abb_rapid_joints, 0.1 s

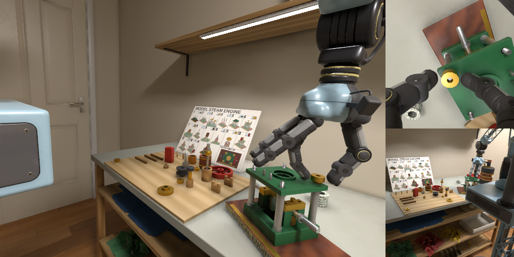R joints 56 36 33 111 -27 42 -128, 583 -296 965, -2 4 -100, -51 86 4, 31, tips 0 -29 176, 30 125 157, 0 26 178, -30 124 157. Torso joints 546. Camera 132 -349 1096, 73 66 -15, 68 -74 5
MoveAbsJ [55.9,36.4,33.0,111.3,-26.6,42.2,-127.9], vmax, fine, tool0;
g_MoveTo 31.1;
Set_thumb [0.0,-28.7,176.2];
Set_index [30.3,124.9,156.8];
Set_middle [0.0,25.7,178.0];
Set_ring [-30.3,124.4,156.9];
Set_torso [545.8];

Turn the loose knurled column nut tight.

MoveAbsJ [55.8,36.4,33.0,111.3,-26.6,42.2,-127.8], vmax, fine, tool0;
g_MoveTo 7.1;
Set_thumb [0.0,-22.7,176.2];
Set_index [30.3,125.9,155.8];
Set_middle [0.0,6.7,173.0];
Set_ring [-30.3,126.4,154.9];
